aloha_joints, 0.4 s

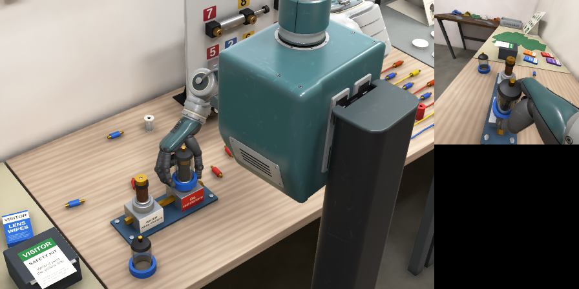R joints 59 45 -101 85 -56 42 129, 408 -77 76, -43 15 -89, 34 94 0, 51, tips 15 15 124, 24 81 125, 6 81 125, -10 40 64, -21 40 58. Torso joints 859. Base. Camera -480 708 1136, 55 -55 -63, -71 -71 1
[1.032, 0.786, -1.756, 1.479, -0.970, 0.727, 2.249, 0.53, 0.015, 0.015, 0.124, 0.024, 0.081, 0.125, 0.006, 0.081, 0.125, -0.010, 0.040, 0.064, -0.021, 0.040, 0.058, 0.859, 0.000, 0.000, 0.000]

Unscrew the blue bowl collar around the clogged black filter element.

[1.061, 0.649, -1.746, 1.310, -0.962, 1.020, 2.014, 0.37, 0.017, 0.050, 0.115, 0.022, 0.060, 0.122, 0.006, 0.060, 0.120, -0.010, 0.040, 0.060, -0.021, 0.040, 0.055, 0.859, 0.000, 0.000, 0.000]
